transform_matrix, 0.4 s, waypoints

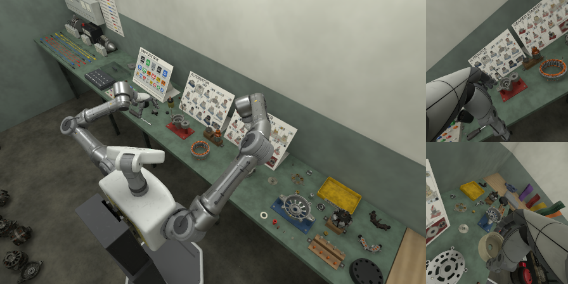R 645 -149 298, -13 0 -99, -1 -100 0, 62, tips 12 10 134, 26 87 135, 7 88 135, -11 47 60. L 432 457 305, 0 0 -100, -100 0 0, 104, tips 9 10 133, 25 -112 135, 6 -113 135, -11 -113 131. Base. Camera -117 -513 1254, 50 43 -76, 66 -75 2
right matrix: 0.992 -0.011 -0.127 0.645 -0.010 -1.000 0.003 -0.149 -0.127 -0.002 -0.992 0.298; gripper: 0.062; thumb: 0.012 0.010 0.134; index: 0.026 0.087 0.135; middle: 0.007 0.088 0.135; ring: -0.011 0.047 0.060
left matrix: 0.001 -1.000 0.003 0.432 -1.000 -0.001 0.000 0.457 0.000 -0.003 -1.000 0.305; gripper: 0.104; thumb: 0.009 0.010 0.133; index: 0.025 -0.112 0.135; middle: 0.006 -0.113 0.135; ring: -0.011 -0.113 0.131
base: 0.000 0.000 0.000

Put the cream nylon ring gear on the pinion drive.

right matrix: 0.992 -0.011 -0.127 0.645 -0.010 -1.000 0.003 -0.149 -0.127 -0.001 -0.992 0.298; gripper: 0.047; thumb: 0.012 0.019 0.134; index: 0.025 0.082 0.135; middle: 0.007 0.085 0.135; ring: -0.011 0.046 0.060
left matrix: 0.001 -1.000 0.003 0.432 -1.000 -0.001 -0.001 0.458 0.001 -0.003 -1.000 0.305
base: 0.000 0.096 -0.002
